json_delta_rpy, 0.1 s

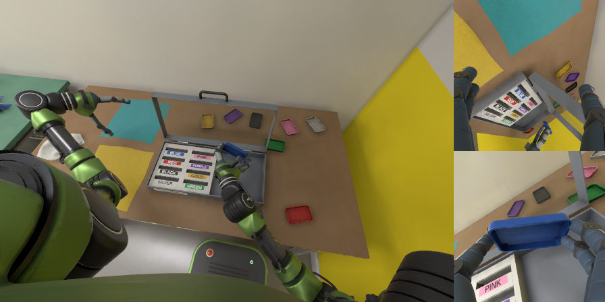R 477 60 979, 92 -5 -38, -20 -91 -36, 91, tips 0 -55 146, 12 57 146, -12 49 147. L 524 553 1032, 31 -45 -84, 78 -39 49, 126, tips 0 75 145, 12 -74 147, -12 -74 147. Base. Camera 100 15 1599, 52 10 -85, 19 -98 0

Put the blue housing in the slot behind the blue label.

{"right": {"position": {"x": 0.7, "y": 21.5, "z": -2.1}, "rotation": {"roll": -2.3, "pitch": -0.7, "yaw": 0.5}, "grip": 0.60}}
